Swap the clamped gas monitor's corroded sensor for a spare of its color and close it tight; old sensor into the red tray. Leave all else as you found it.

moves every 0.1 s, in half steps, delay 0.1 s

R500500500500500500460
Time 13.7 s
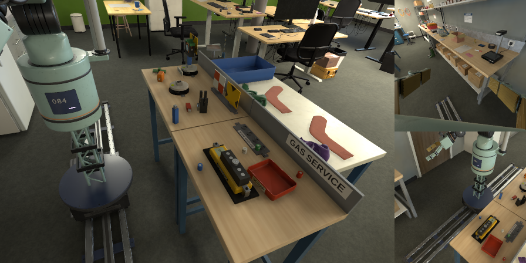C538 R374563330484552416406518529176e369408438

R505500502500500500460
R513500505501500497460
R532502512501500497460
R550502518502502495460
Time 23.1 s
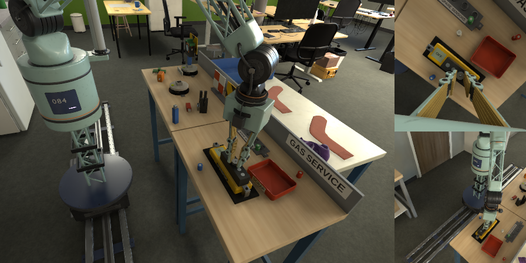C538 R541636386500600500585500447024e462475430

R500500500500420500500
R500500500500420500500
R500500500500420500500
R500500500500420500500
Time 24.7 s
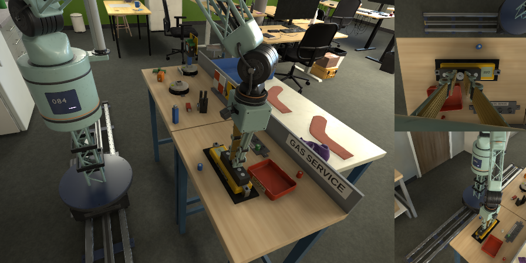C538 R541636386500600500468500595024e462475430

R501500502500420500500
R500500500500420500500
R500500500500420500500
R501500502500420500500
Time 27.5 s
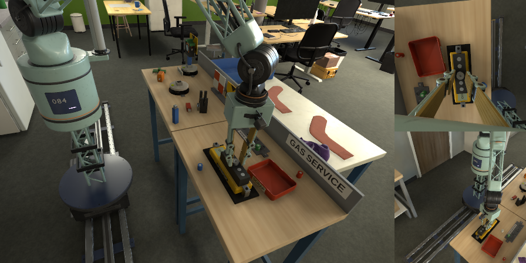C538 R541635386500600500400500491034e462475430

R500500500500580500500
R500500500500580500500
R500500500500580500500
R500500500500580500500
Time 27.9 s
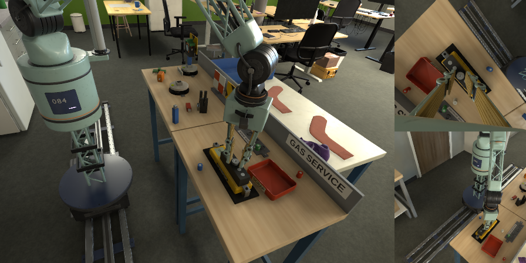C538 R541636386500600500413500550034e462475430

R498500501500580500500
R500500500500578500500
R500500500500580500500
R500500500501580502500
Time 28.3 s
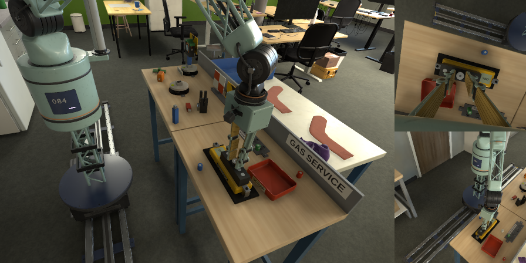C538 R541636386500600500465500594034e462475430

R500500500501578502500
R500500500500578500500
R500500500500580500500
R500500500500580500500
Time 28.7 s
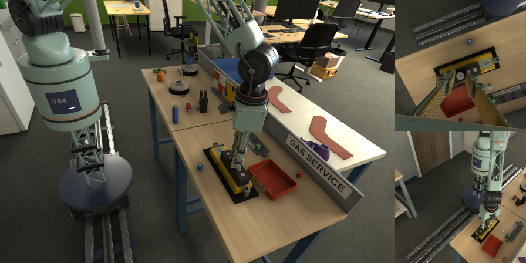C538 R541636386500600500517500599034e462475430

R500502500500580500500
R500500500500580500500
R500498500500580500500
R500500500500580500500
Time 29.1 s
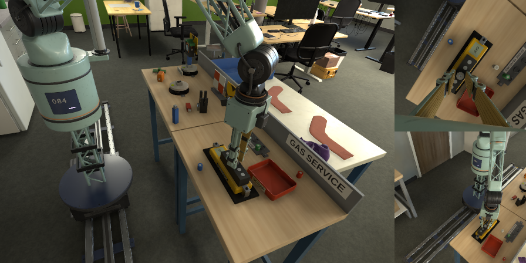C538 R541636386500600500576500565034e462475430

R500500500500580500500
R500500500500578500500
R500500500500578500500
R500500500500580500500
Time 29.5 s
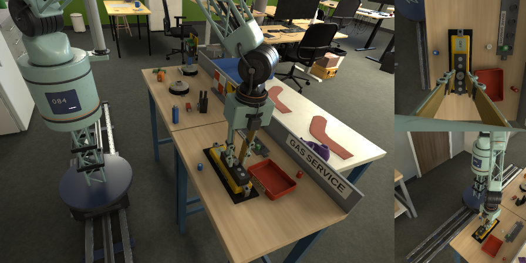C538 R541636386500600500598500517034e462475430

R500500500500580500500
R500500500500580500500
R500500500500580500500
R500500500500580500500
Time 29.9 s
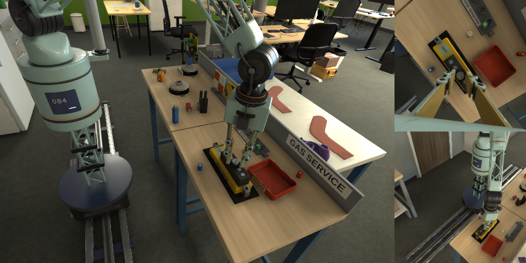C538 R541636386500600500590500457034e462475430

R500500500500580500500
R500500500500580500500
R500500500500578500500
R500500500500580500500
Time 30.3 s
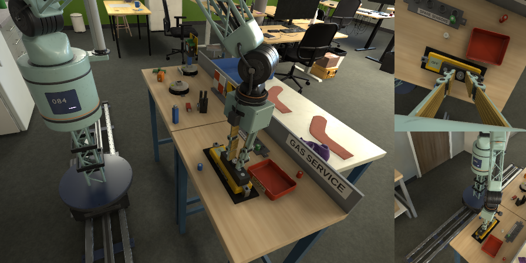C538 R541636386500600500550500413034e462475430

R500500500500580500500
R500500500500580500500
R500500500500574500500
R500500500500546500500
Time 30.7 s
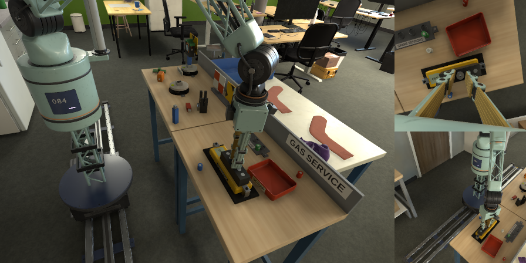C538 R541636386500600500491500400034e462475430

hold
hold
hold
R500500500500500500485
hold
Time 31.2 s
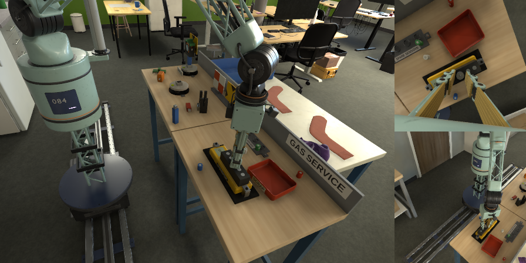C538 R541636386500600500478500402034e462475430

hold
hold
hold
hold
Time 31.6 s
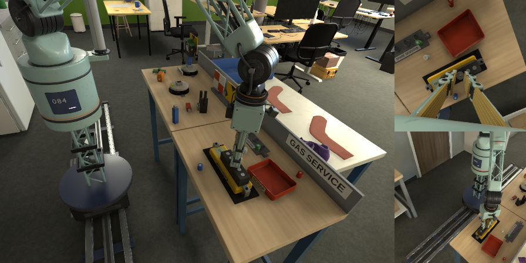C538 R541636386500600500478500402024e462475430

R500500500500482500492
R500500500500448500500
R500500500500426500500
R500500500500420500500
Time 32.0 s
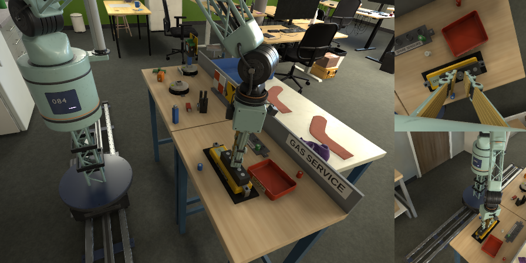C538 R541636386500600500496500400024e462475430

R500500500500420500500
R500500500500422500500
R500500500500422500500
R500500500500420500500
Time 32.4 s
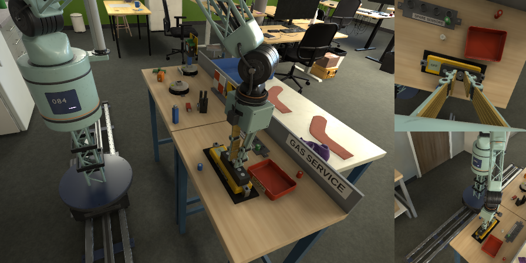C538 R541636386500600500554500416024e462475430

R500500500500420500500
R500500500500420500500
R500500500500420500500
R500500500500420500500
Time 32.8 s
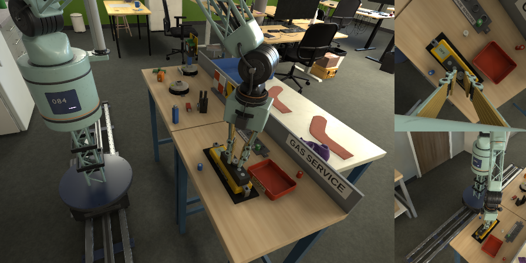C538 R541635386500600500593500462024e462475430

R500500500500420500500
R500500500499422498500
R500500500499420498500
R500500500500420500500
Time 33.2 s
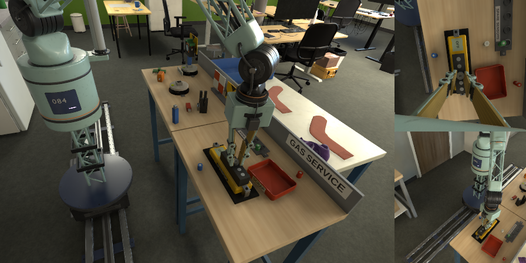C538 R541635386499600500598501522024e462475430

R500500500502422499500
R500500500502420499500
R500500500500420500500
R500500500499420498500
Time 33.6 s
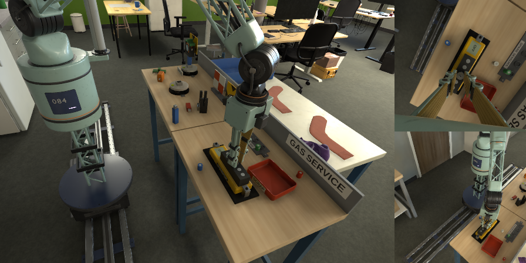C538 R541635386499600500567500574024e462476430

R500500500501420497500
R500500500500420500500
R500500500500420500500
R500500500500422500500
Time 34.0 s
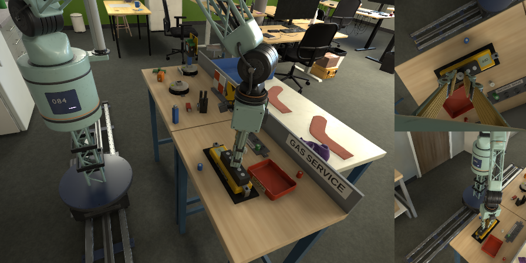C538 R541635386500600499512501599024e462475430

R500500500500422500500
R500500500501420502500
R500500500501420502500
R500500500500420500500
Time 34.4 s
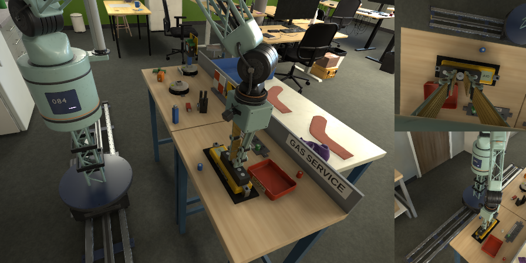C538 R541635386500600500447500585024e462475430

R500500500502420499500
R500498500500420500500
R500498500500420500500
R500498500500420500500
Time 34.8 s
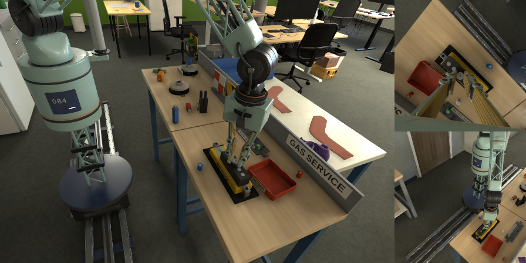C538 R541635386500600500411500545024e462475430

R500498500500420500500
R500498500500422500500
R500498500500422500500
R500498500498420501500
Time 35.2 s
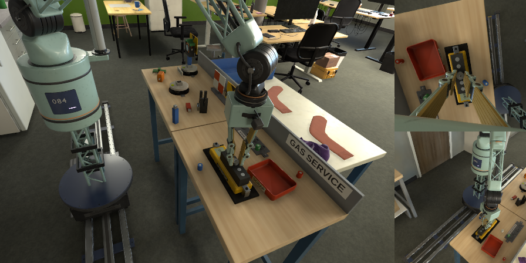C538 R541635386501600500401501486024e462475430

R500498500498420501500
R500498500498426501500
R500498500501454502500
hold
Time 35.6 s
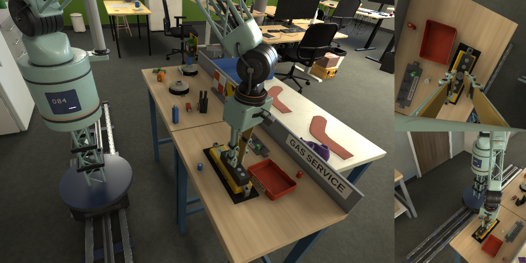C538 R541635386501600500426501433024e462475430

R500498500498498501500
hold
hold
R500498500501500502510
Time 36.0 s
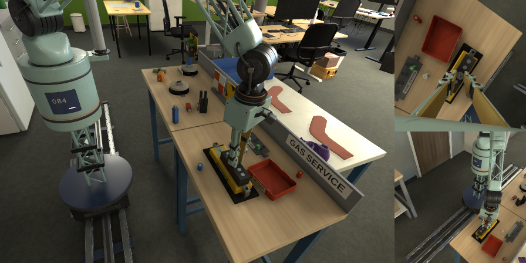C538 R541635386501600500430500428024e462475430

hold
hold
hold
R500502500500506500500
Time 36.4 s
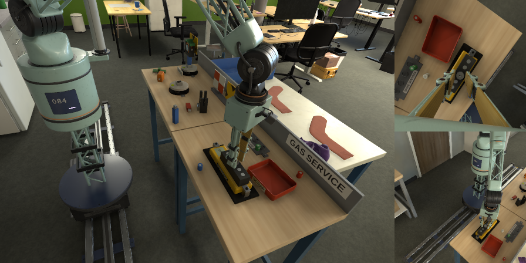C538 R541635386500600500431500428034e462475430

R500502500500534500500
R500500500500564500500
R500500500500578500500
R500500500500580500500
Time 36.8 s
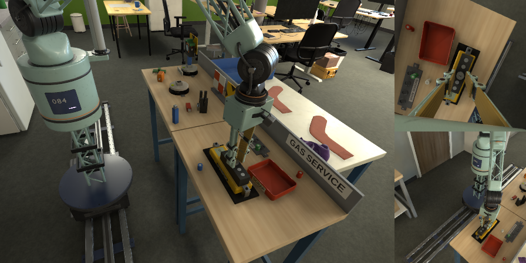C538 R541635386500600500411500454034e462475430

R500500500500580500500
R500500500500580500500
R500500500500580500500
R500500500500580500500
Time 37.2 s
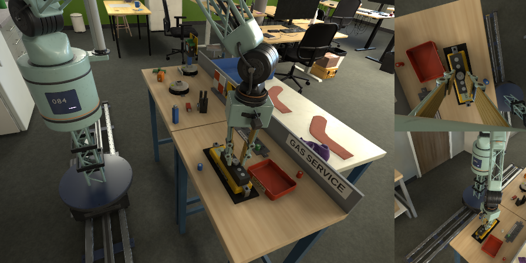C538 R541635386500600500400500506034e462475430

R501500502500580500500
R500500500500580500500
R500500500500578500500
R500500500500578500500
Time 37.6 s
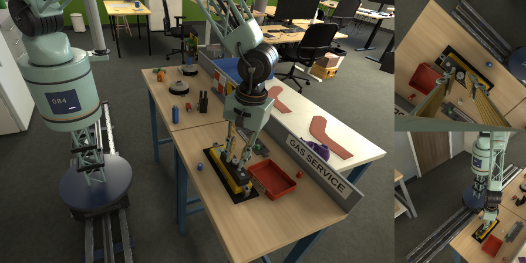C538 R541635386500600500422500563034e462475430

R500500500500580500500
R500500500500580500500
R500500500500580500500
R500500500500580500500
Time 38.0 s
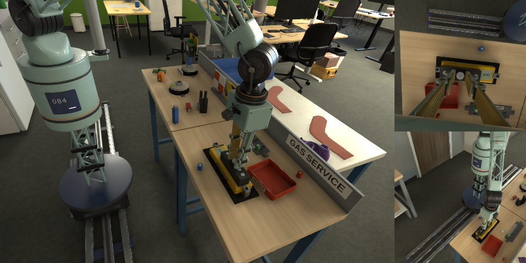C538 R541635386500600500472500596034e462475430

R500500500500580500500
R500500500500580500500
R500500500500580500500
R500500500502578499500
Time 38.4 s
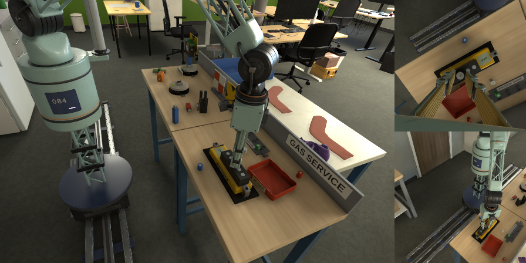C538 R541635386500600500540500592034e462475430

R500500500502578499500
R500500500500580500500
R500500500500580500500
R500500500500580500500
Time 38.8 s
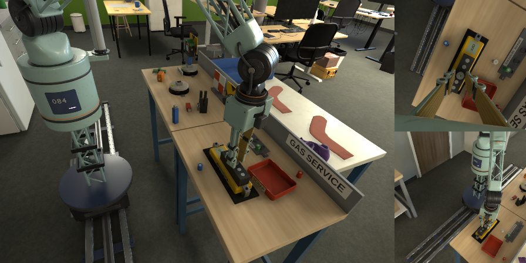C538 R541635386500600500581500559034e462475430

R500500500500580500500
R501500502500580500500
R500500500500580500500
R499500498500578500500
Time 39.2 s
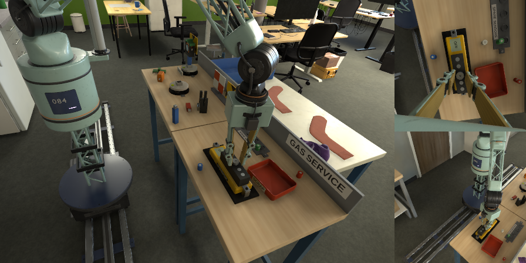C538 R541635386500600500600500501034e462475430

R500500500500578500500
R500500500500580500500
R500500500500580500500
R500500500500578500500
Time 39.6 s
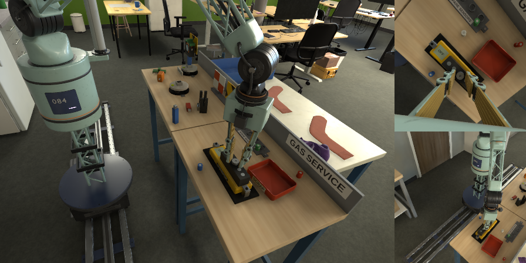C538 R541635386500600500578500438034e462475430

R500500500500580500500
R500500500500580500500
R500500500500580500500
R500500500500580500500
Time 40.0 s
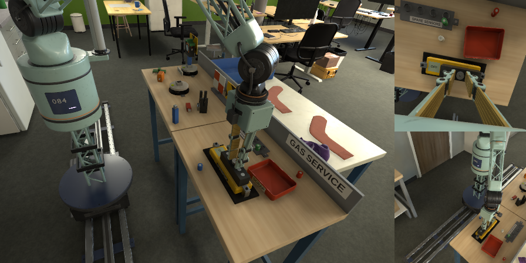C538 R541635386500600500536500407034e462475430

R500500500500578500500
R500500500500560500500
R500500500500530500500
hold
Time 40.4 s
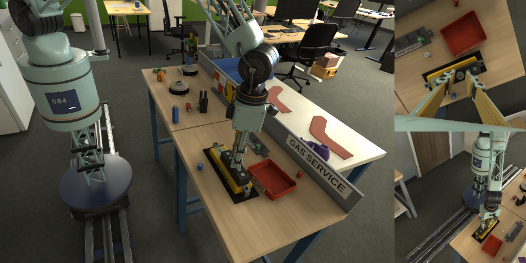C538 R541635386500600500481500402034e462475430

hold
R500500500500498500485
hold
hold
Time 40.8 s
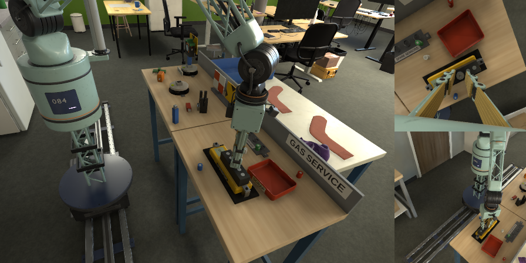C538 R541635386500600500478500402034e462475430

hold
hold
hold
R500500500500494500492
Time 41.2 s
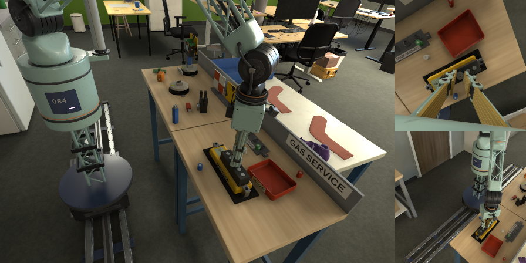C538 R541635386500600500478500402024e462475430

R500500500500466500500
R500500500500436500500
R500500500500422500500
R500500500500420500500
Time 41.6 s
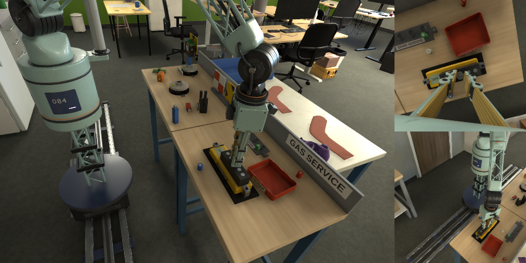C538 R541635386500600500504500400024e462475430

R500500500500420500500
R500500500500420500500
R500500500500420500500
R500500500500422500500
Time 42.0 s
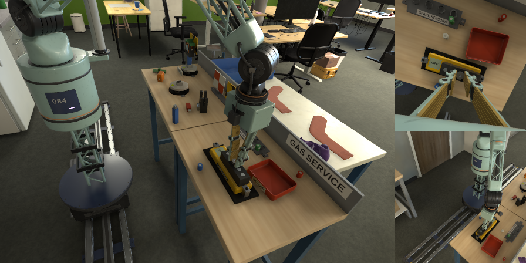C538 R541635386500600500561500420024e462475430

R500500500500420500500
R500500500500420500500
R500500500500420500500
R500500500500422500500
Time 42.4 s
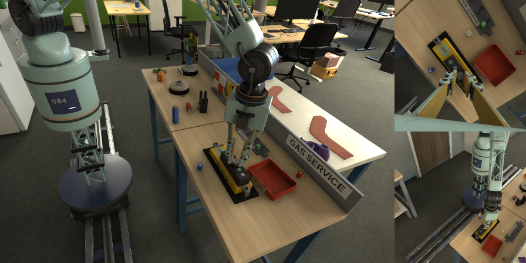C538 R541635386500600500595500469024e462475430

R500500500500420500500
R500500500500420500500
R500500500500420500500
R500500500500420500500
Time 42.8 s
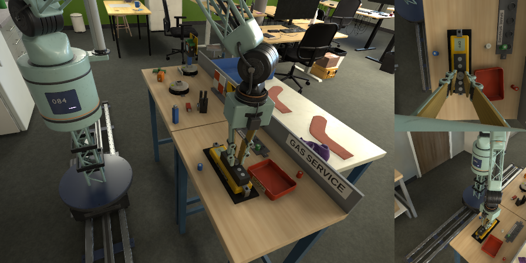C538 R541635386500600500593500537024e462475430

R500500500500420500500
R500500500500422500500
R500500500500422500500
R500500500500420500500
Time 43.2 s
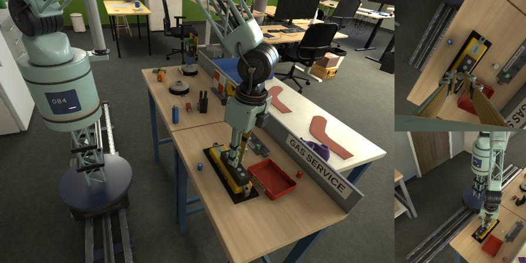C538 R541635386500600500555500583024e462475430

R500500500498420501500
R500500500498420501500
R500500500500420500500
R500500500500420500500
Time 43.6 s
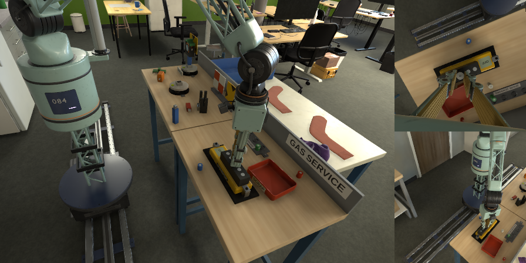C538 R541635386500600500497500600024e462475430

R500500500500420500500
R500500500500420500500
R500500500500420500500
R500500500500420500500
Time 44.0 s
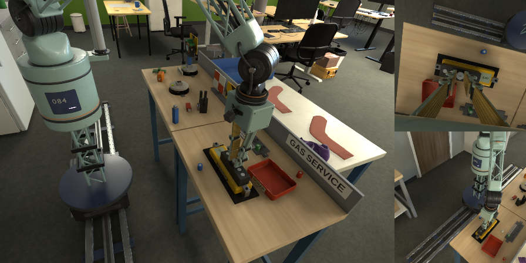C538 R541635386500600500447500585024e462475430

R500500500500420500500
R500498500499422498500
R500498500500422500500
R500498500500420500500
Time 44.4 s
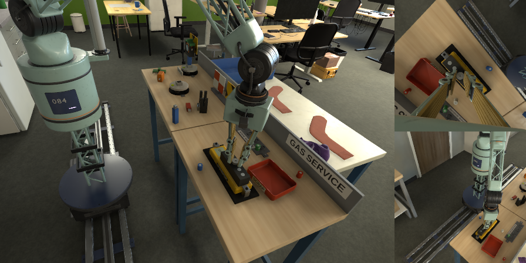C538 R541635386500600500408500539024e462475430

R500498500499420498500
R500498500500420500500
R500498500500420500500
R500498500500422500500
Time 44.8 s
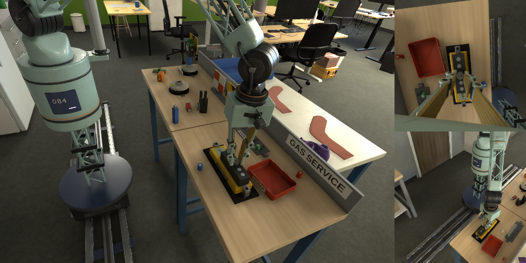C538 R541635386500600500402500478024e462475430

R500498500500422500500
R500498500500438500500
R500496500500470500500
R500494500
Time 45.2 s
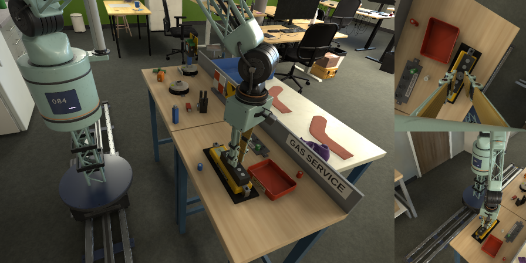C538 R541635386500600500428500430024e462475430

R500492500
hold
hold
R500500500
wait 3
R500500500500500500510
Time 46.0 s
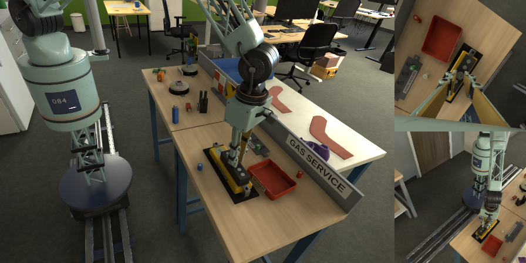C538 R541635386500600500430500428024e462475430

hold
hold
hold
hold
hold
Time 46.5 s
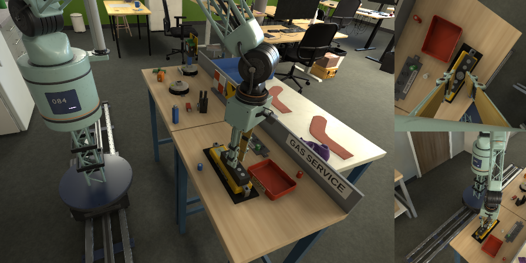C538 R541635386500600500430500428034e462475430

R498498501500512500500
R500496500500544500500
R500494500500570500500
R500496500500578500500
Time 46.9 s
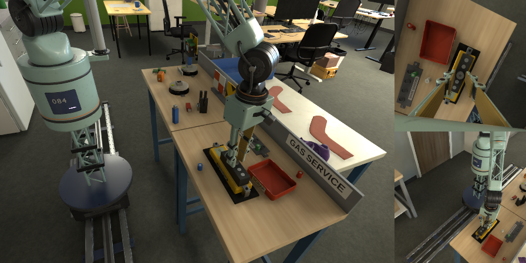C538 R541634386500600500416500445034e462475430

R500500500500580500500
R500500500500580500500
R500502500500578500500
R500500500500578500500
